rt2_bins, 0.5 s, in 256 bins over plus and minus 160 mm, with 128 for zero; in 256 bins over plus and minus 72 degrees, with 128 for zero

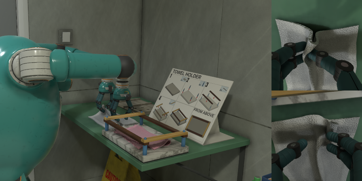R 469 78 48, 0 0 -100, -100 -6 0, 33, tips 0 -25 145, 12 24 147, -12 25 146. L 457 244 49, -1 0 -100, 100 8 -1, 0, tips 0 -7 141, 12 -23 146, -12 -23 145. Base. Camera -164 -1327 507, 44 87 -21, 90 -44 3

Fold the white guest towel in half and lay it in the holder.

0 128 126 109 128 128 128 189 128 128 128 128 128 128 128 128 128 128 128 128 128 128 128 255 128 128 128 128 128 128 128 128 128 128 128 128
